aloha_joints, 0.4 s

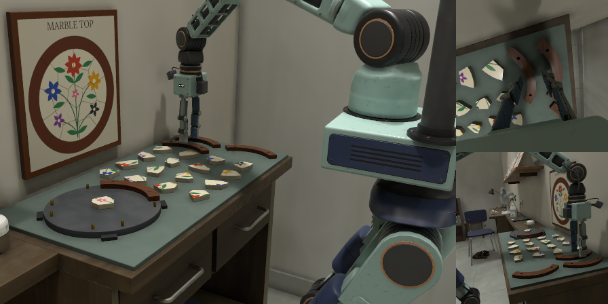R joints 22 64 -4 63 4 52 -25, 616 -256 52, 1 0 -100, -2 -100 0, 50. Torso joints 368. Base. Camera -116 1009 468, 41 -86 -31, -90 -44 4
[0.381, 1.123, -0.063, 1.103, 0.076, 0.910, -0.432, 0.36, 0.368, 0.000, 0.000, 0.000]

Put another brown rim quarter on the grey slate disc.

[0.381, 1.157, -0.061, 1.089, 0.077, 0.889, -0.431, 0.36, 0.368, 0.000, 0.000, 0.000]
